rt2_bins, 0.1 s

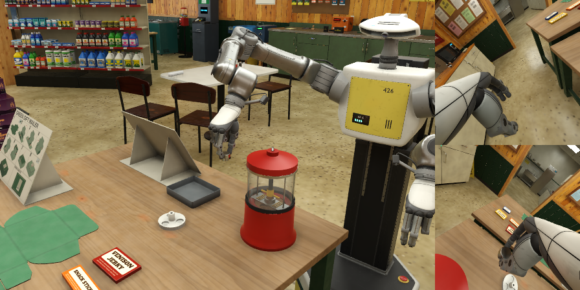R 722 -257 337, -1 0 -100, 100 -2 -1, 13, tips 15 30 134, 17 72 135, 7 48 68, -11 47 60. L 600 273 204, 0 0 -100, -98 -17 0, 56, tips 13 -15 134, 26 -87 135, 7 -87 135, -11 -43 72. Base. Camera 1569 411 794, -72 -59 -37, -64 77 0

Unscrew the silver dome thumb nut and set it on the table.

0 135 123 112 128 128 122 255 129 128 128 128 128 128 128 128 128 128 128 128 128 128 128 128 128 128 117 128 128 128 128 128 128 128 128 128 128 128 128 128 128 128
